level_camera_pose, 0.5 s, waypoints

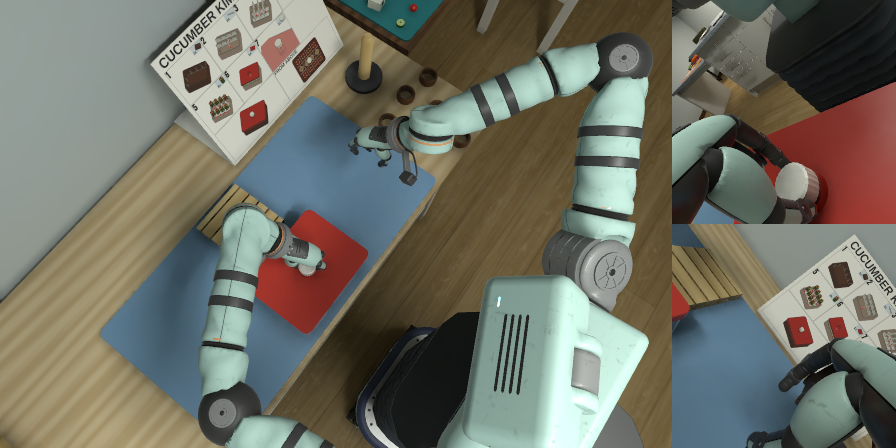R 75 944 455, 0 100 0, -89 0 45, 28, tips 13 11 104, 13 67 105, 6 37 62. L -46 994 242, 0 100 0, -100 0 9, 18, tips 13 -18 104, 13 -60 105, 6 -38 53. Base. Camera 1105, 1 95 31, 100 -1 0
R519736364500600500411500545028t500500500i500500500m500500500 L488749310500600500400500509018t500500500i500500500m500500500 B500500500

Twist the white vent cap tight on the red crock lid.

Rt500499500m500500499 L488749311500600499440499420023t501503500i500496500
